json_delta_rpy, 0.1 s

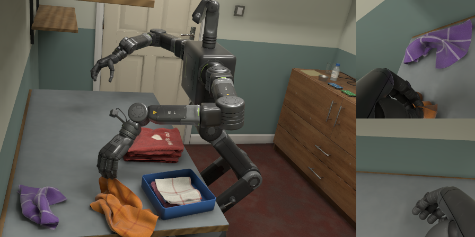R 466 -197 168, 10 56 -82, 98 -17 0, 60, tips 15 9 125, 21 84 126, 4 85 125, -12 85 122, -28 87 109. L 481 535 87, 5 5 -100, -77 -64 -7, 0, tips 14 -48 124, 20 -58 124, 4 -57 126, -13 -52 122, -28 -54 109. Base. Camera 586 1617 784, -26 -88 -40, -96 23 13

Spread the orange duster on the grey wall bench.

{"left": {"position": {"x": 6.9, "y": -8.5, "z": 8.3}, "rotation": {"roll": 0.4, "pitch": -0.8, "yaw": -1.6}}}
